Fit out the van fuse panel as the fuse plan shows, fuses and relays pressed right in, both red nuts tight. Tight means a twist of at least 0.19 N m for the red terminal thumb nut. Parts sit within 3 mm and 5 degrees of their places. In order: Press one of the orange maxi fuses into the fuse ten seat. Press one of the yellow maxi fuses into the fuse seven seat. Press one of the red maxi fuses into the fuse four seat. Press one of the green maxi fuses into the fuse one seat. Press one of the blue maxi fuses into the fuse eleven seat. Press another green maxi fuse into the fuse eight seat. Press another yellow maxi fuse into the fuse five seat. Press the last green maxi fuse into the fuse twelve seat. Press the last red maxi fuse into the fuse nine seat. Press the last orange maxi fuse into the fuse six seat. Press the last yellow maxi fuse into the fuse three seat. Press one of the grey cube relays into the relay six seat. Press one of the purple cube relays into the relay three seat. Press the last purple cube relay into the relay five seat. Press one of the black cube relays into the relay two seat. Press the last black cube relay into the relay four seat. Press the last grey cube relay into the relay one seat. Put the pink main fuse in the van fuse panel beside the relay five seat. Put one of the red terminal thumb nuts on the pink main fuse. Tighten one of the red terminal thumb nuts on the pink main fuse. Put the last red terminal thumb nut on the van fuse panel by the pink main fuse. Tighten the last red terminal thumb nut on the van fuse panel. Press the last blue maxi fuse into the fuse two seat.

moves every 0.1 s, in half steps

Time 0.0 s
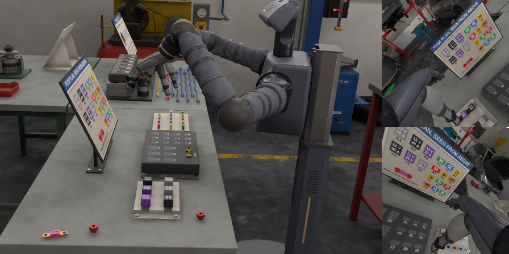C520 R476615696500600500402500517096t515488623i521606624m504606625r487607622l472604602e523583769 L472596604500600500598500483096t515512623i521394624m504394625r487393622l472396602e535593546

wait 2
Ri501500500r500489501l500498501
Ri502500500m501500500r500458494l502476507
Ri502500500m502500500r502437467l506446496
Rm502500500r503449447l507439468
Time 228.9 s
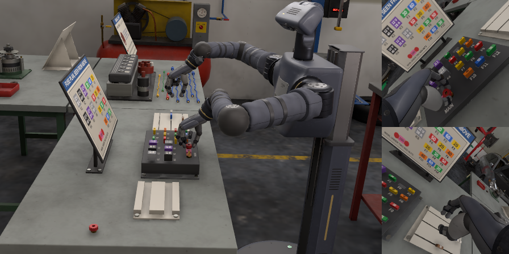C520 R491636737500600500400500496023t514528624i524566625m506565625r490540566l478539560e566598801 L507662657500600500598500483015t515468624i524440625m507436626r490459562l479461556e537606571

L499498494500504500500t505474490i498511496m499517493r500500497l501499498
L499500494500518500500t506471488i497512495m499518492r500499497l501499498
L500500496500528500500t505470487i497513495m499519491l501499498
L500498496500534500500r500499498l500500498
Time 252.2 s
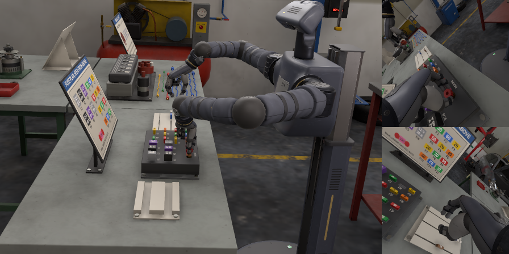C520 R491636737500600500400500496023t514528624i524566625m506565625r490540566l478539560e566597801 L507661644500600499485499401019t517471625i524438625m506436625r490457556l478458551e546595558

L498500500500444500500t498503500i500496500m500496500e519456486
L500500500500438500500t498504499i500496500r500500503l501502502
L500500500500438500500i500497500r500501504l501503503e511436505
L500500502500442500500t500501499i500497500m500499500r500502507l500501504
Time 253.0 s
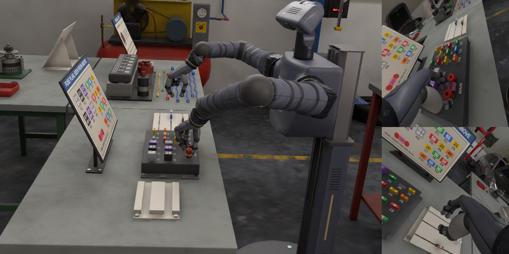C520 R491636737500600500400500496023t514528624i524566625m506565625r490540566l478539560e566597801 L507661644501600500564500423030t515476624i524431625m506431625r490459563l478461556e550581557

L500500498498430500500r500501503
L498500498500414500500r500501501l500500502
L498498502500404502500r500501501l500500502
L500500502498398500500
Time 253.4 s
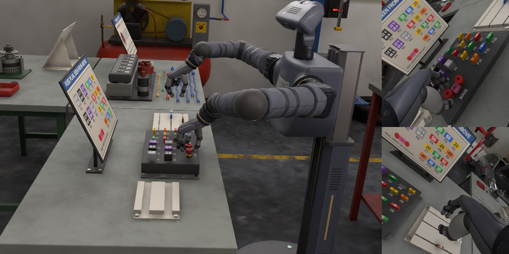C520 R491636736500600500400500496023t514528624i524566625m506565625r490540566l478539560e566597801 L507661644501600501593499464030t515475624i524431625m506431625r490460566l478461558e545590560

L498500502498394500500e438512581
L500500502498394500500
L500502502498394500500e447512596
L502502500498394498500e457484595
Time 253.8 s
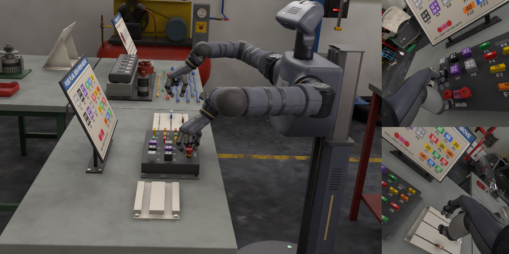C520 R491636737500600500400500496023t514528624i524566625m506565625r490540566l478539560e566597801 L506661644500600501591500541030t515475624i524431625m506431625r490460566l479461559e534593578

L502500500498394498500e468458596
L500498500498394498500t500499500i500501500m500502500e476468583
L502500500498394498500t500496500i500503500m500504500e483478574
L502500500498396496500e491464569
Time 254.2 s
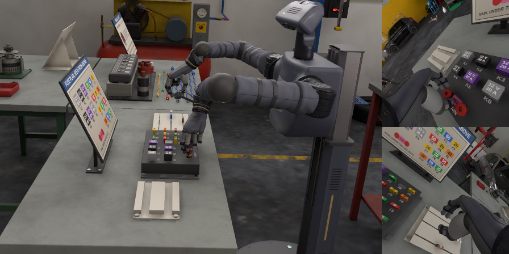C520 R491636737500600500400500496023t514528624i524566625m506565625r490540566l478539560e566597801 L506661644499600501535500594028t515475624i524431625m506432625r490460566l479461559e528587595

L502500504500422496500i500503500m500504500e508406584
L500498502500452500500t500497500i500503500m500504500e523384584
L498494500500468502500t500497500i500503500m500499500e523420564
L500496500500474500500i500504501m500499500e517452549
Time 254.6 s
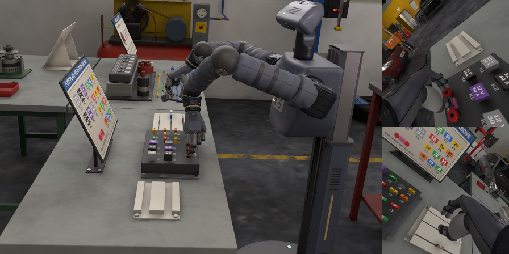C520 R491636737500600500400500496023t514528624i524566625m506565625r490540566l478539560e566597801 L507661644500600499485500599021t515471624i524435625m506435626r490460566l479461559e532569611

L498498500502476500500t500497500i500499500e514466543
L498498500502484500500
Li499503499m500503499e505492510
Lt501494498i499507499m500505498r500500497l500499498
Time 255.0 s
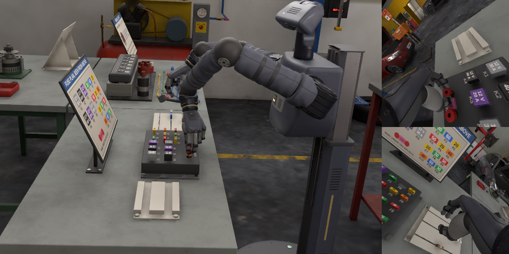C520 R491636737500600500400500496023t514528624i524566625m506565625r490540566l478539560e566597801 L506661644500600500470499596019t515468624i524435625m506433626r490460566l479461559e534564617

Lt501490497i499508499m500507498l501500497
L500500500500504500500t501490497i499507498m500506498r500500497l501499497
L502500500498524500500t501489497i499507498m500506498r500500497l501499498e496508482
L504500500498550500500t501488497m500506498r500500497l501500498e490520459
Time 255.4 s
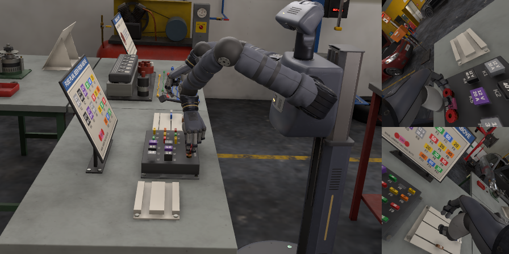C520 R491636737500600500400500496023t514528624i524566625m506565625r490540566l478539560e566597801 L507661644500600500474500597017t515468624i524437625m506435625r490460563l479460556e534565616

L502500498500576498500t501487496i499508498r500500497l500500498e487532435
L502500498500596498500t500486495m500507497r500500497l500500498e488544417
L502502498500604500500t500484494i498509497l500500498e494546406
L500500498502606502500r500499497l500499498e505540407
